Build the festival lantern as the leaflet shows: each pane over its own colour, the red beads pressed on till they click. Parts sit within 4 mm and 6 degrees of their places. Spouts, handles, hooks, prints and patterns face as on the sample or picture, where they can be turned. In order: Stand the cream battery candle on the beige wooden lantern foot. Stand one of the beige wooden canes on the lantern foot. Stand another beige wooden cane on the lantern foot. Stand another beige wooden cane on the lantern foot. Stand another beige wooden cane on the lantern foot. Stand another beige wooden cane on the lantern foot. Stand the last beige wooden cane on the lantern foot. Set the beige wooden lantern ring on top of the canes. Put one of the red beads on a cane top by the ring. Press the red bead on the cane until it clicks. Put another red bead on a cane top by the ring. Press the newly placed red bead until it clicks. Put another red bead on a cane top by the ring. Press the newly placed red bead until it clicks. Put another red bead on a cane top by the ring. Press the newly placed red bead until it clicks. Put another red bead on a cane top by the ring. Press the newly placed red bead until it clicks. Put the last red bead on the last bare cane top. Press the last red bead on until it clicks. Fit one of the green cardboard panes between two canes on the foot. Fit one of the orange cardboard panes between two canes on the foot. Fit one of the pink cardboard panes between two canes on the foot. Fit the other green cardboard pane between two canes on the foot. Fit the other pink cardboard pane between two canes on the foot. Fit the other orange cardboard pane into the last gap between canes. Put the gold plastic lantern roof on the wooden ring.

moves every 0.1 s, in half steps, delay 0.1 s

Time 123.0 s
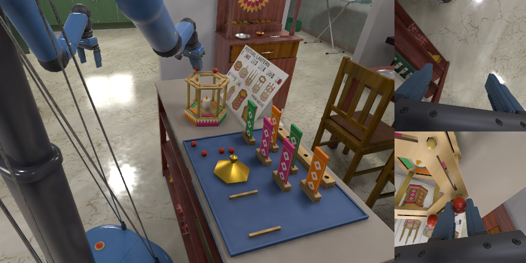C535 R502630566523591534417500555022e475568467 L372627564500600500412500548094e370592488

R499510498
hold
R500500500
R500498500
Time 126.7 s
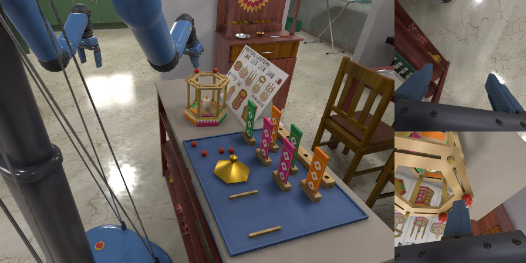C535 R500623555523591534417500555000e473577459 L372627564500600500412500548094e370592488

R483520394500500500540
R484528398498500501540
R486534399498500501540
R488538399500500500540
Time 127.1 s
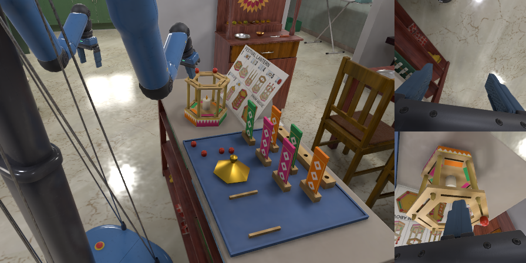C535 R496628532523591534417500555006e469591438 L372627564500600500412500548094e370592488

R491546400500500500528
R494552403
R498560410
R502566415
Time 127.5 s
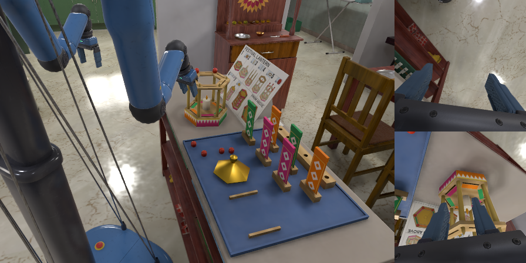C535 R494638510523591535417500555041e466598416 L372627564500600500412500548094e370592488

R506570420
R508572422
R508574422
R507574424
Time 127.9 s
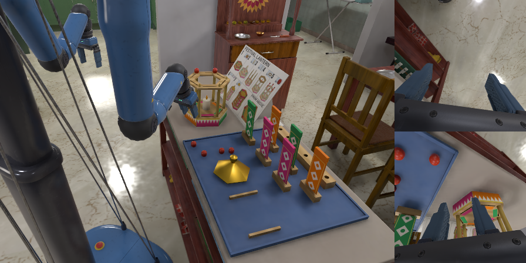C535 R496654493523591534417500555041e462599397 L372627564500600500412500548094e370592488

R507570430
R508562441
R508548466
R508536491
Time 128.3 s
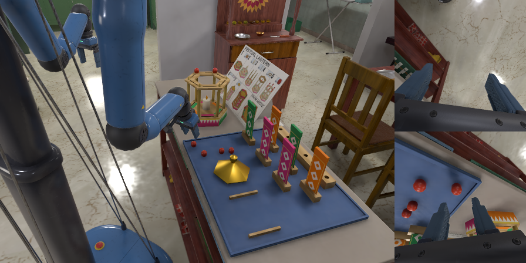C535 R497668479522591534417500555041e458598386 L372627564500600500412500548094e370592488

R504520501
hold
hold
hold
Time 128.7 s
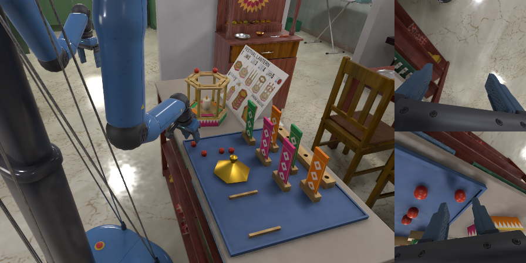C535 R498672478523591534417500555041e458598386 L372628564500600500412500548094e370592488

R501508504
R505518509
R508530512
R509538514
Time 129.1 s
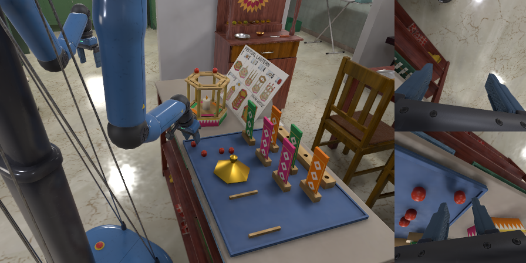C535 R499675480523591534417500555041e458598387 L372627564500600500412500548094e370592488

R509532514
R505522509
R503510503
hold
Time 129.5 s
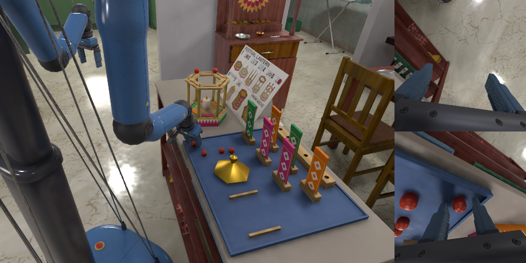C535 R500681482523591534417500555041e460599392 L372628564500600500412500548094e370592488

hold
R497500499498500501476
hold
hold
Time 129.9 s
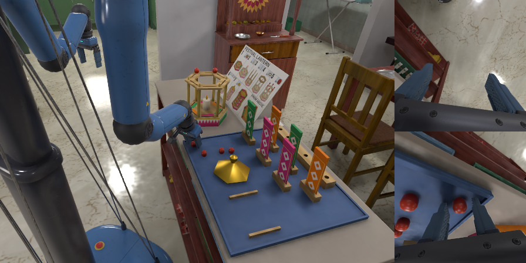C535 R500681482522591534417500555041e460599393 L372627564500600500412500548094e370592488

hold
hold
hold
hold
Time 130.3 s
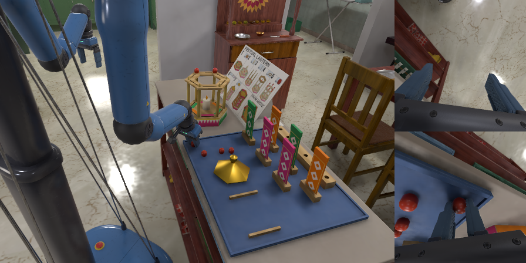C535 R500681482522591534417500555022e460599393 L372627564500600500412500548094e370592488

hold
R503486501
R503466503
R508442512
R514422525
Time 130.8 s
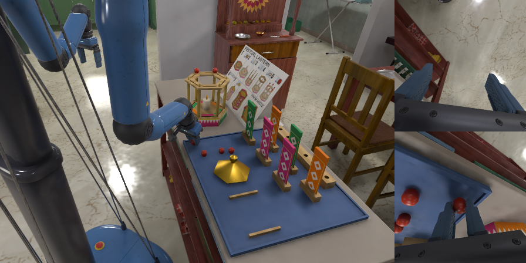C535 R501678482522591534417500555022e460599392 L372627564500600500412500548094e370592488

R523414539
R528412548
R532412553
R535414556
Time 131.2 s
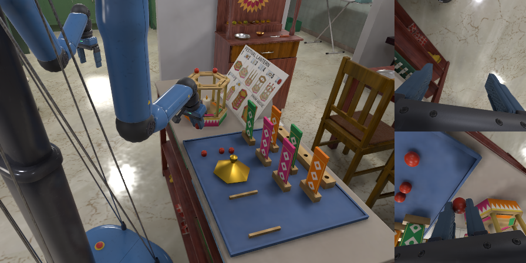C535 R505660490522591534417500555022e462599397 L372627564500600500412500548094e370592488

R536420560
R537424562
R539428567
R540434573
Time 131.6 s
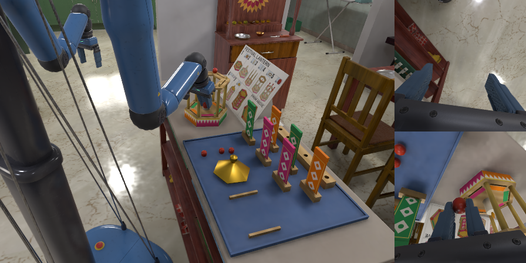C535 R513642503522591534417500555022e468599411 L372627564500600500412500548094e370592488

R544438576
R544442578
R545450582
R547460586
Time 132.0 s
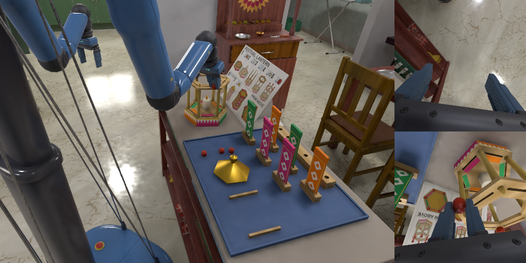C535 R522628520522592533417500555022e477593430 L372627564500600500412500548094e370592488

R546472590
R544482591
R538498580
R532512565
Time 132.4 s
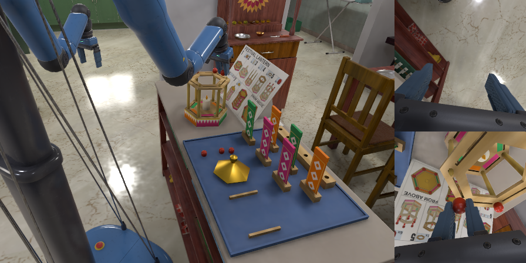C535 R533622540522592533417500555022e486581449 L372627564500600500412500548094e370592488

R519524540
R507528515
R500520500
R499504498
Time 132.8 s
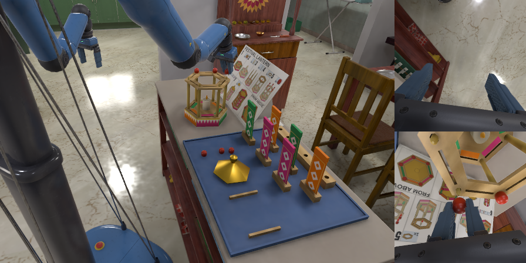C535 R537626549522592533417500555022e490573457 L372628564500600500412500548094e370592488

hold
hold
R498506501
R498510501
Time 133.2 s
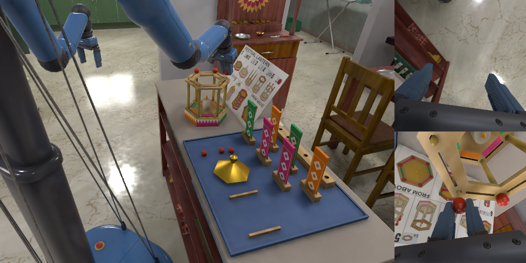C535 R537626549522591534417500555022e490573457 L372627564500600500412500548094e370592488

R499512498
R499512498
R499516498
R500518500500500500510
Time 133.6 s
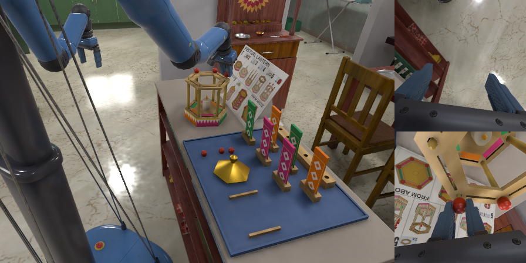C535 R537629549522592534417500555022e490574457 L372628564500600500412500548094e370592488

R500512500
hold
hold
R500496500
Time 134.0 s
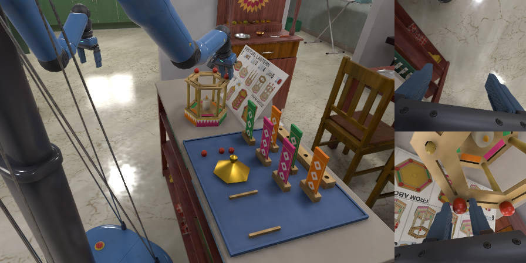C535 R537632549522592533417500555032e490573457 L372627564500600500412500548094e370592488

R500486500
R503476503
R503472503
R503474503
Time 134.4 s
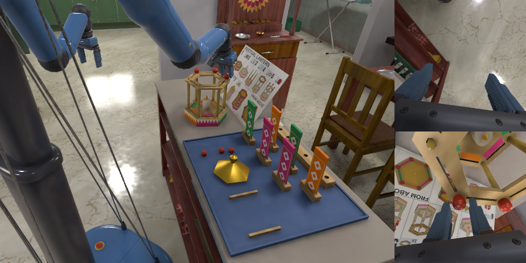C535 R537629550522591534417500555032e490573458 L372627564500600500412500548094e370592488

R501484502
R500494500
hold
R500500500500500500468
